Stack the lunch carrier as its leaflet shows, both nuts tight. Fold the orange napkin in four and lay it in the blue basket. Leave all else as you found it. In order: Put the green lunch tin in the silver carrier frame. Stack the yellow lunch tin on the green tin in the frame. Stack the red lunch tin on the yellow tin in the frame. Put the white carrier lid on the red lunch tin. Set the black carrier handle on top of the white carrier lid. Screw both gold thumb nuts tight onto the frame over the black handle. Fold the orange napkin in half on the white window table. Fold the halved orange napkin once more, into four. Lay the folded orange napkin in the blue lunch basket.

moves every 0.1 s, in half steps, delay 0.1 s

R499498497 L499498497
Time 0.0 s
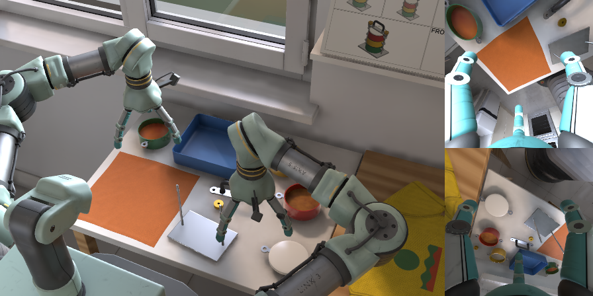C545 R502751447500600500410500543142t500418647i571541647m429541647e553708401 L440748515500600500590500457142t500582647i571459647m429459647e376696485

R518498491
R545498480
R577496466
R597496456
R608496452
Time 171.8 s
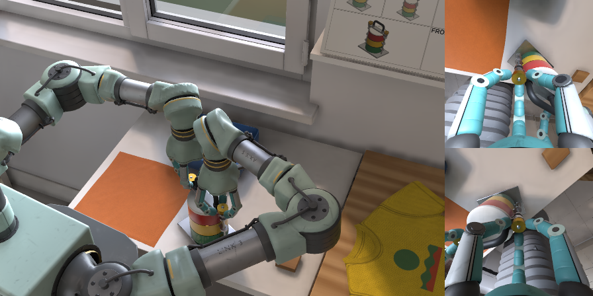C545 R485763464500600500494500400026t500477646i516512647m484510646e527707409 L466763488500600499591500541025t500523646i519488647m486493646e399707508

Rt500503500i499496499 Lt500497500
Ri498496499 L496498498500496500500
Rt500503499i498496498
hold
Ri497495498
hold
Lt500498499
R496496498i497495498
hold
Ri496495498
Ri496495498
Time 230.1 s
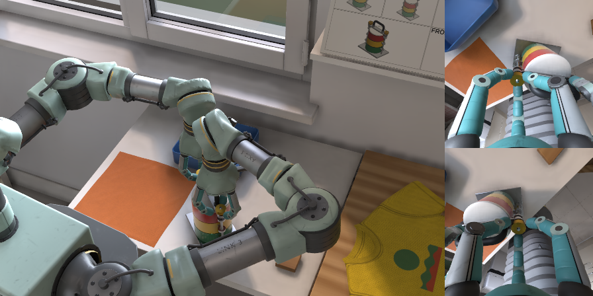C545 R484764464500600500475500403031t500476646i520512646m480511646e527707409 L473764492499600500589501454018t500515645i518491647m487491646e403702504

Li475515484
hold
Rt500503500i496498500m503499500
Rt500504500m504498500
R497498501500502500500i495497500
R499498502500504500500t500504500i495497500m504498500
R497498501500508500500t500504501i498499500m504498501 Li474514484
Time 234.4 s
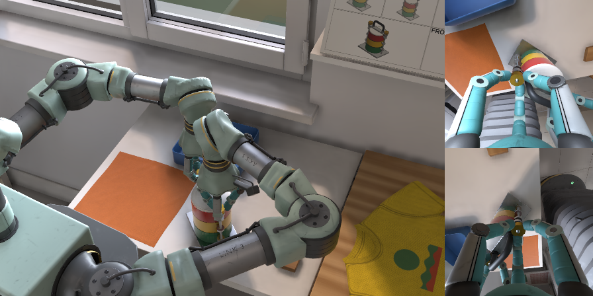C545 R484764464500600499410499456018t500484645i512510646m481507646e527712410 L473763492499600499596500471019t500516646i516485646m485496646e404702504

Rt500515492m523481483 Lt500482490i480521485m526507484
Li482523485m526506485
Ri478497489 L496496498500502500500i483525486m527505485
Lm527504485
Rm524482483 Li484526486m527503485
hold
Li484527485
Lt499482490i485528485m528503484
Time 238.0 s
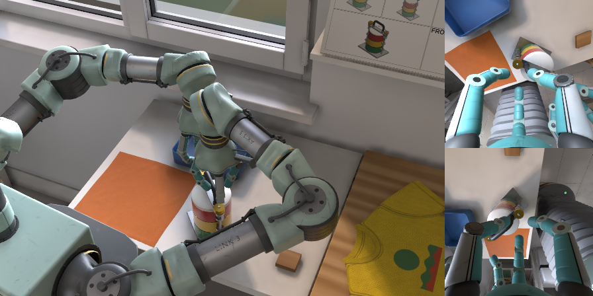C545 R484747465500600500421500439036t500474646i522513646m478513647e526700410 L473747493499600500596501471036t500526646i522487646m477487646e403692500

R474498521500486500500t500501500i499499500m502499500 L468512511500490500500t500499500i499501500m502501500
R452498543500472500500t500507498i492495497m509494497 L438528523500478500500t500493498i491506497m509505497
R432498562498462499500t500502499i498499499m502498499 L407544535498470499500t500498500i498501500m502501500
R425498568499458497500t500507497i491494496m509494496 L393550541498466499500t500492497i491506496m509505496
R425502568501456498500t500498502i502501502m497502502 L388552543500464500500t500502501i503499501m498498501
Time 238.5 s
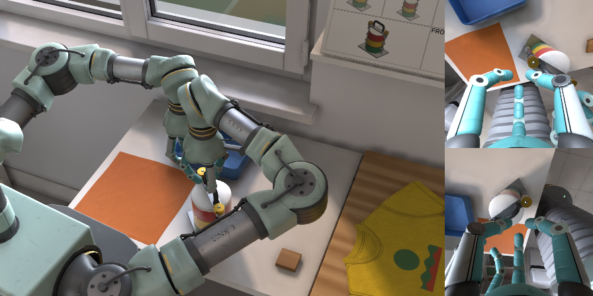C545 R474747475500600499435499424025t500479645i517510644m483510645e519698423 L460754498500600499599500487025t500521645i517490645m483490645e390696511

R426506564502456501500t500502500i498498500m503498499 L388552539500462500500t500502501i503498502m497498502
R433522561502458501500t500506498i493496497m508496497 L388552539500462500500
R436538558500458500500t500498501i503502502m497502502 L389554540500462500500
R445560549500456500500m494503503 L389554541502462501500e394552535
R454572540500456500500 L389554541499462502500
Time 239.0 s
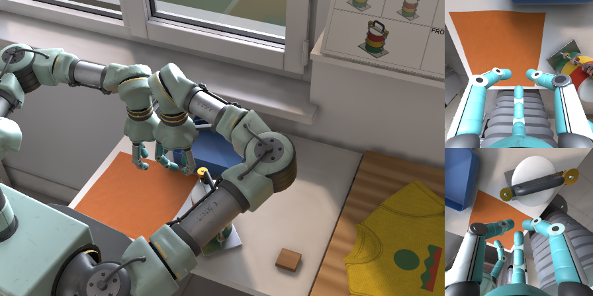C545 R459754489501600499465499406024t500479646i517510646m483509646e508700440 L435767508500600500599500517030t500523646i520488647m480488647e365706522

R464582533502456501500 L389552541499462502500
R469586527502458501500m499501500 L391552540499462502500
R473590524502458501500 L392552539502464501500
R474590521502460501500 L395552538502464501500
R481588515500468500500 L405546536500468500500
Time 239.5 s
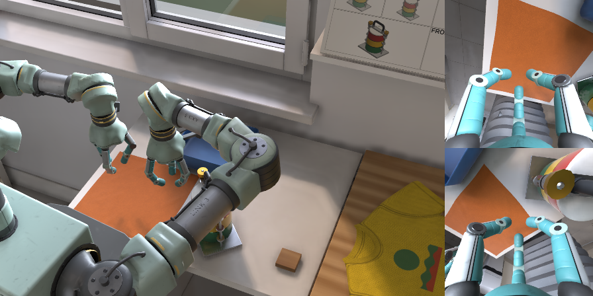C545 R452775496501600499498499400030t500477647i520512647m480511647e502712448 L410780518500600500589500545030t500523646i520488647m480488647e340716525

R489580508500478500500 L419540529499472502500
R496554503 L449524518499482502500
R498524499
hold
L501496498
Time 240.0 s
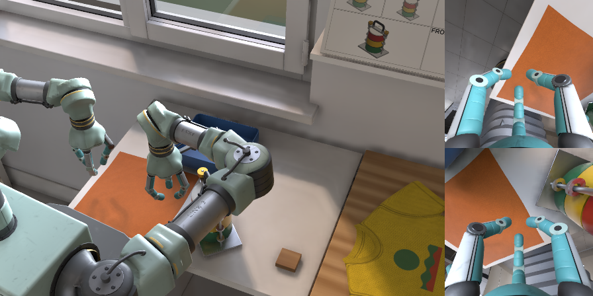C545 R450786498501600499508499400030t500477647i520512647m480511647e501719450 L399785523500600499582501557030t500523646i520488647m480488647e329720524

hold
hold
hold
R504496497 L504496497
hold
L504496495
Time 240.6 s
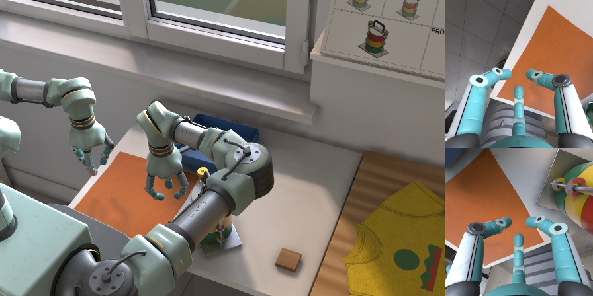C545 R450786498501600499508499400030t500477647i520512647m480511647e501718450 L399785523500600499582501557030t500523646i520488647m480488647e329720524

hold
hold
hold
R504522497502498501500 L499522497501500498500
R505546498 L500546496503498499500
R506560496 L498562495
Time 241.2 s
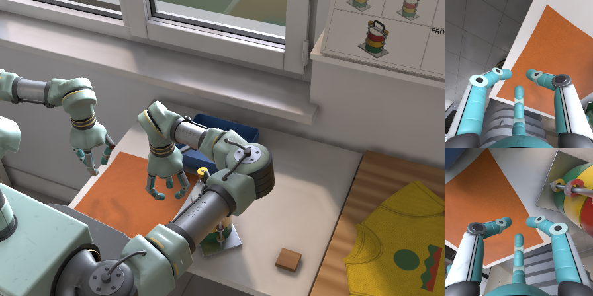C545 R451788498500600500509500400030t500477647i520512647m480511647e501721449 L399787523500600500582500557030t500523646i520488647m480488647e329722524

R504556497 L500558496
R502546496 L499548497
R499536497502498501500 L499534497501500498500
R499518497 L501518498
hold
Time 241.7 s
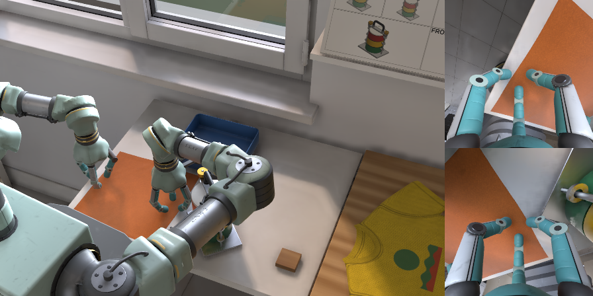C545 R451799498500600500509500400030t500477647i520512647m481511646e501728449 L399799522500600500582500557030t500523646i520488647m480489646e329728523

R502504496 L501504498
hold
hold
Rt500505500i495497500m504498500 Lt500496500i496503500m503502500
hold
Rt500505500 L499502497t500496500m503502500
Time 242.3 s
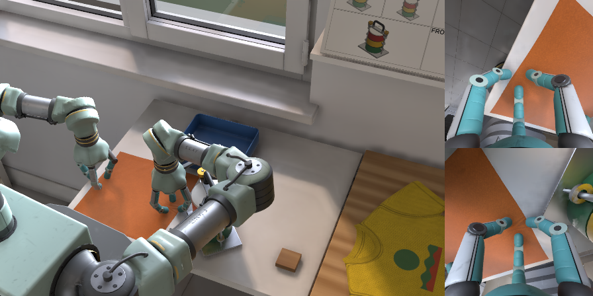C545 R451799498500600501510501400023t500480647i517510647m483510646e501728449 L399799522501600500582499557025t500520646i518490646m482490646e330728523

Rt500505500i495497500m504498500 Lt500496500i496502500m503502500
Rt500505500i496498500m504498500 Lt500496500i496502500m503502500
Rt500505500i496498500m504498500 L498502499t500496500i496502500m503501500
R502502496t500505500i495497500m504498500 L498504499t500495500i496502500m504501500
Rt500505500m504498500 Li496502500
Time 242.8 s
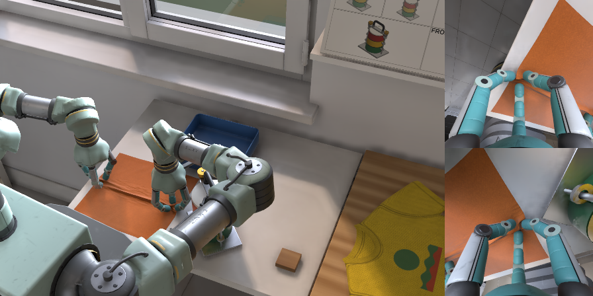C545 R451799498500600501510501400013t500486647i512507647m486507646e501728449 L399799522501600501582499557016t500516647i513492646m485492646e329728523

R502504496t500503500i495497500m505498500 Lt500499500i496502500m504501500
R502504496t500499500i495497500 Lt500502500i496502500m504501500
Ri495497500m505499500 L496502498i496502500m504501500
Ri495497500m505499500 Li496502500m504501500
Ri495497500m506499500 L498504499i496502500m504501500
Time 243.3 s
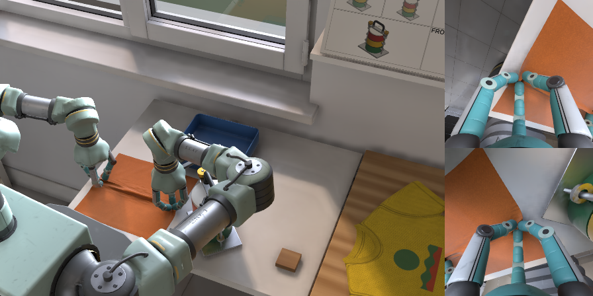C545 R451799498500600501510501400004t500487647i506503647m490503647e501728449 L399799522501600501582499557008t500515646i507496646m489495646e329728523

R502504496t500502499i497499499m503501499 L498504499i496503500m504501500
Rt500511495i487493491m514495492 Li496503500m504501500
R501504498t500519490i478488483m523490484 Li496503500m501498500
Rt500523486i472485476m529487478 L498504499i495503500
Lt500492497i490505494m511504495
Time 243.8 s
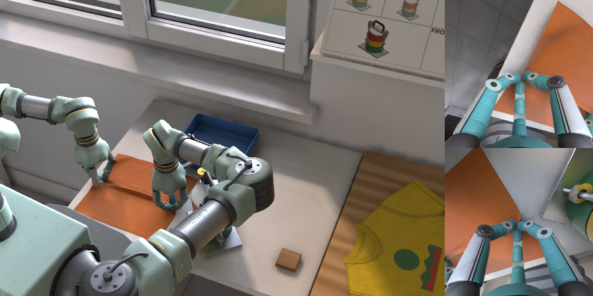C545 R451799498500600501510501400002t500489647i505502647m491502647e501728449 L399799522501600500582499557004t500516646i503499647m489496647e329728523

Rt500522487 L499502497t500485492i482510486m521510487
R502504496 Lt500479488i476514477m529514479
L499502497
Li476514478
R502502496 L498502499
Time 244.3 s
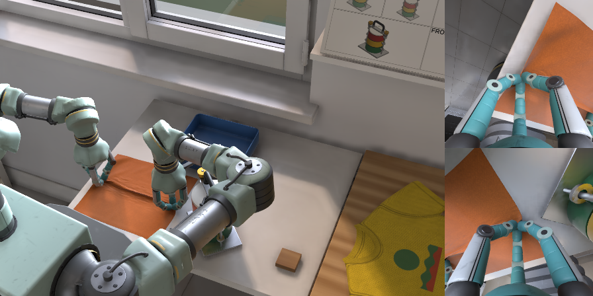C545 R451799498500600501510501400001t500489646i505502647m491502647e501728449 L399799522501600500582499557000t500513645i502499646m491498646e329728523

L498504499m527512480
R501504498
hold
hold
L498502499
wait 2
R501484498 L501482498
R501464498498500499500 L501462498499500502500
R499448497 L501446498
R498446495 L500446496499500502500
R497462496 L500462496
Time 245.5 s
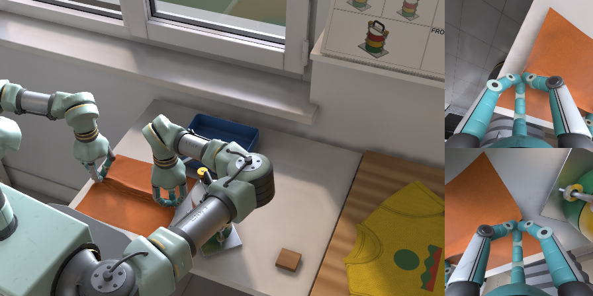C545 R451793498500600500510500400001t500489646i505502647m491502647e501723449 L399793522500600500582500557000t500513645i502499646m491498646e329724524

R499480497 L502480496
R501494498
hold
hold
hold
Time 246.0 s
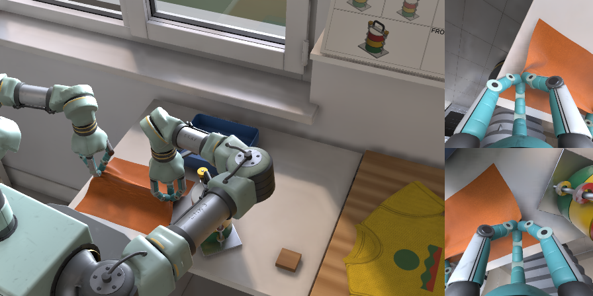C545 R451790498500600500510500400001t500489646i505502647m491502647e501721449 L399790522500600500582500557000t500513645i502499646m491498646e330723524

hold
R495470482497500501500 L494470484497500501500
R490442466495502502500 L489442468495500502500
R484418455495502502500 L484418455495500502500
R482414449494500504500 L482414449494500504500
R480416446492500503500 L482416447494500504500
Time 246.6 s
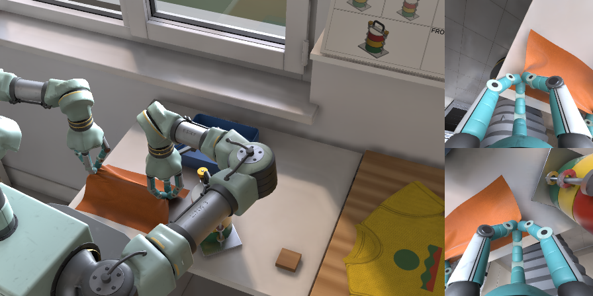C545 R449782493499600497509497400001t500489646i505502647m491502647e502716448 L398782518499600497582502557000t500513645i502499646m491498646e328718523

R479420443491500505500 L478420445491500505500
R475424441489500504500 L475424441491500505500
R475434441489500504500 L475432441488500505500
R483466458488500505500 L483466458488500507500
R496506485486500506500 L494504486486500506500
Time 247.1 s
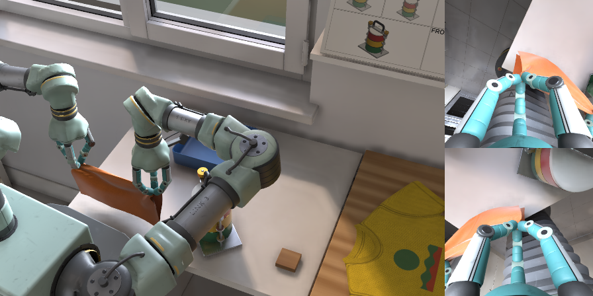C545 R444763479496599490509491401001t500489646i505502647m491502647e504705446 L392763504496599490582509557000t500513645i502499646m491498646e326708522

R511542519486500506500 L511542519488500507500
R521564544489500504500 L521562544489500504500
R527570558494500504500 L528570556494500504500
R530568561495500502500 L528568561495500502500
R530564561496500503500 L530566561496500503500
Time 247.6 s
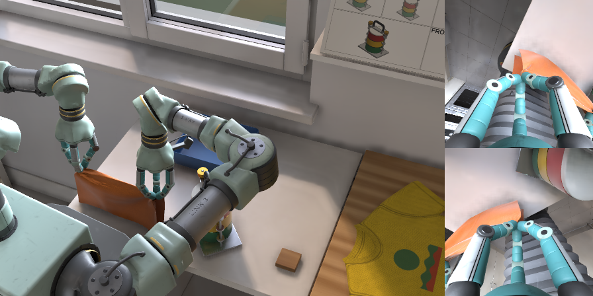C545 R447774486492598481510482402001t500489646i505502647m491502647e502713449 L395774511491598482581518556000t500513645i502499646m491498646e330715524

R530564561496500503500 L529564563496500503500
R530564561496500503500 L529564563496500503500
R530562561497500501500 L530560561497500501500
R528556556497500501500 L527554555497500501500
R526548548 L524548547497500501500
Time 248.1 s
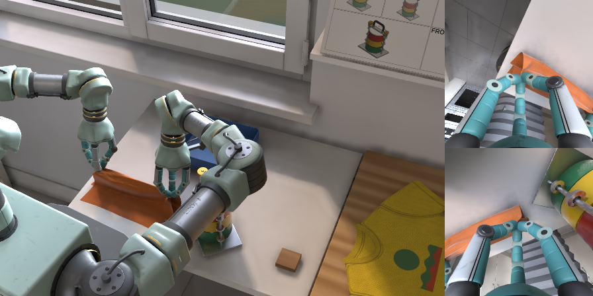C545 R453788499490597477510478403001t500489646i505502647m491502647e496720454 L401788524489597478581521555000t500513645i502499646m491498646e338721525

R519538538499500502500 L519538538
R516530530 L516530530
R509516518500500500500 L509518518500500500500
R504506506
L500498500
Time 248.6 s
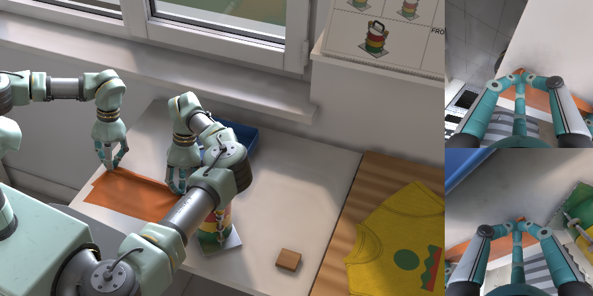C545 R457797509489596476511477403001t500489646i505502647m491502647e489725459 L405797533489596476581523554000t500513645i502499646m491498646e346726525

hold
L501496498
R500492496 L500492496503500499500
R497466492504500497500 L497466492505500498500
R493436488508500497500 L492434489508500497500
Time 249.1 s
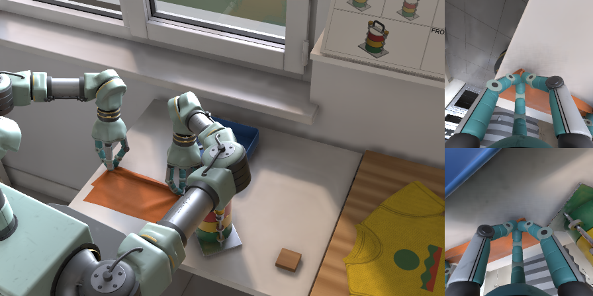C545 R457797509490597476511477403001t500489646i505502647m491502647e489724458 L405797533489597477581522554000t500513645i502499646m491498646e345725525

R488412483511500496500 L488410483511498496500
R485404477512500495500 L486404478512500495500
R484406470512500495500e521450484 L484406470512500495500
R480408464509500495500 L480410464509500495500
R477414456508500497500 L476414457508500497500
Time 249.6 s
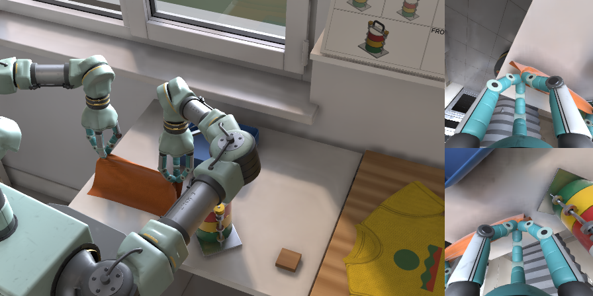C545 R454778505494599485510485402001t500489646i505502647m491502647e496711454 L402778529493599485582514556000t500513645i502499646m491498646e336713525

R474416449508500497500 L475416450508500497500
R471426441508500497500 L472424439506500496500
R469436431 L467436431505500498500
R464454423 L464454423i476514479
R463470415 L462468417
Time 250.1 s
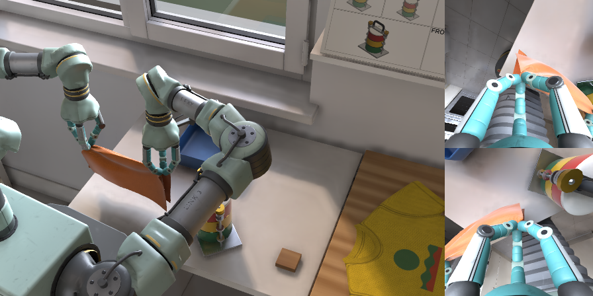C545 R448761493496599490510491401001t500489646i505502647m491502647e500702448 L396761517496599491582509557000t500513645i502499646m491498646e327705522

R463484411 L462484413497500501500
R462494410497500501500 L462494410495500502500
R464500414495500502500 L463500415
R466502419 L466500419495500502500
R472502431495500502500 L472500431
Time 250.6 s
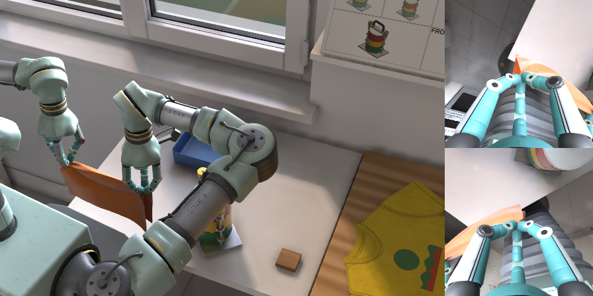C545 R439759473496599489510489401001t500489646i505502647m491502647e503703446 L387759498495599489582510557000t500513645i502499646m491498646e322706521

R475502441 L475500441496500503500
R485500462 L485500462
hold
hold
L501498498
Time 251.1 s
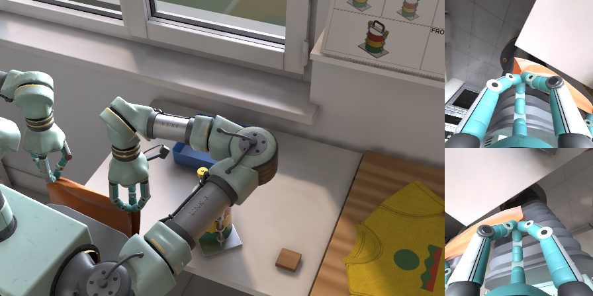C545 R435759464495599487510488401001t500489646i505502647m491502647e503704446 L383759488494599488582512556000t500513645i502499646m491498646e322707521

hold
hold
hold
hold
hold
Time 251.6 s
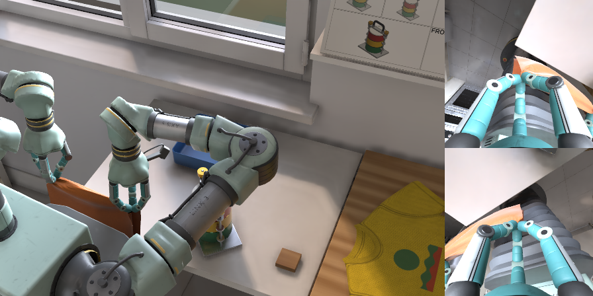C545 R435759464495599487510487401001t500489646i505502647m491502647e503704446 L383759489494599487582512556000t500513645i502499646m491498646e322707521

hold
hold
hold
hold
hold
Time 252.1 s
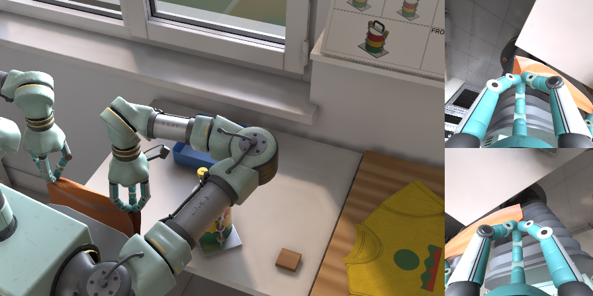C545 R435759464495599487510487401001t500489646i505502647m491502647e503704446 L383759489494599487582512556000t500513645i502499646m491498646e322707521

hold
hold
hold
hold
hold
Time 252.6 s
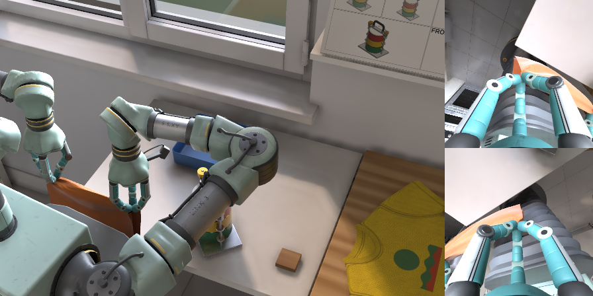C545 R435759464495599487510487401001t500489646i505502647m491502647e503704446 L383759489494599487582512556000t500513645i502499646m491498646e322707521

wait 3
R507522512496502503500 L507522512497500501500
R515546529494502504500 L515546529494500504500
R521564544491500505500 L521564544491500505500
R525564550494500504500 L525564550492500503500
R526562553495500502500 L526560553495500502500
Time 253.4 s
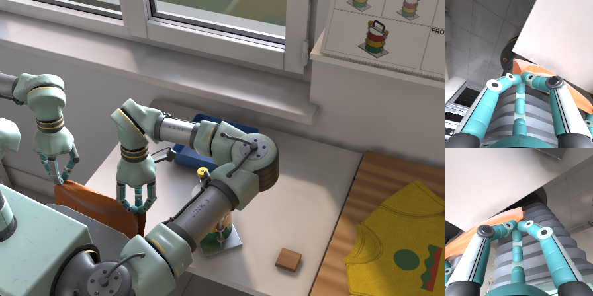C545 R437768470493598483510483402001t500489646i505502647m491502647e503709447 L385768494492598483581516556000t500513645i502499646m491498646e322712522

R526558553496500503500 L526556553496500503500
R527556553496500503500 L527554555497500501500
R528554556497500501500 L527554555497500501500
R529552559497500501500 L527554558497500501500
R527550558497500501500 L527552558496500503500
